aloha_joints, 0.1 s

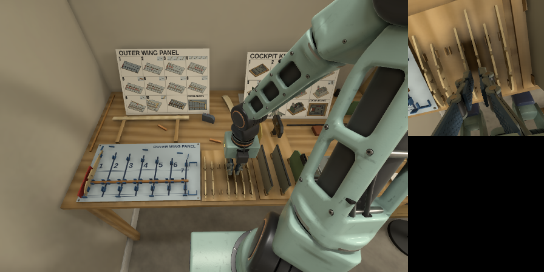R joints 32 20 39 142 -29 25 32, 325 23 927, 0 1 -100, 0 -100 -1, 13. Torso joints 406. Base. Head -1 52. Camera -5 134 1536, 62 -1 -78, -1 -100 0
[0.553, 0.347, 0.674, 2.477, -0.506, 0.436, 0.552, 0.09, 0.406, 0.000, 0.000, 0.000, -0.010, 0.899]

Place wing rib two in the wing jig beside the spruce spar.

[0.572, 0.340, 0.669, 2.479, -0.506, 0.441, 0.528, 0.09, 0.406, 0.000, 0.000, 0.000, -0.009, 0.899]
